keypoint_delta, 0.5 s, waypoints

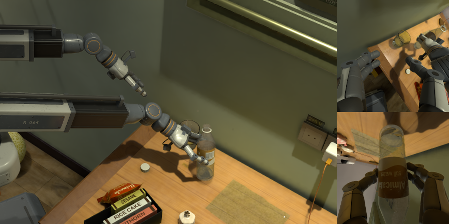R 219 1429 1203, 82 51 -26, 16 22 96, 52, tips 0 -35 145, 12 35 147, -12 33 146. L -15 1334 1416, 69 71 -13, 24 -39 -89, 56, tips 0 37 145, 12 -36 146, -12 -36 147. Camera 1537, 4 71 70, 100 -6 0

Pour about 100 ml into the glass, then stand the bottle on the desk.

R507501490487539531490508504t500514498i500488498m500490498 L500500500501498496499502504t500501500i500500500m500500500
